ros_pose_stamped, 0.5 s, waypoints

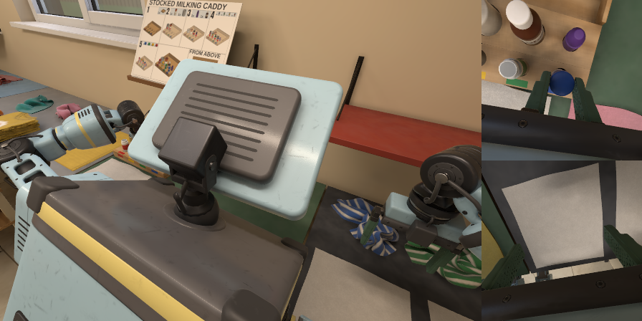R 373 -327 204, 0 0 -100, 0 -100 0, 110. L 467 477 96, 35 1 -94, 3 -100 0, 31. Base. Camera -35 -173 607, 72 39 -57, 50 -86 5
right_pose: {position: {x: 0.3727, y: -0.3275, z: 0.2035}, orientation: {x: -1.000, y: 0.000, z: 0.000, w: 0.000}}
right_gripper: {position: 0.1100}
left_pose: {position: {x: 0.4671, y: 0.4774, z: 0.0957}, orientation: {x: -0.984, y: -0.013, z: -0.178, w: 0.001}}
left_gripper: {position: 0.0310}
base: {forward: 0.0000, left: 0.0000, turn_left: 0.000}

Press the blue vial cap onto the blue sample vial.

right_pose: {position: {x: 0.3729, y: -0.3274, z: 0.2036}, orientation: {x: -1.000, y: 0.000, z: 0.000, w: 0.000}}
left_pose: {position: {x: 0.4686, y: 0.4777, z: 0.0913}, orientation: {x: -0.984, y: -0.013, z: -0.177, w: 0.000}}
left_gripper: {position: 0.0001}
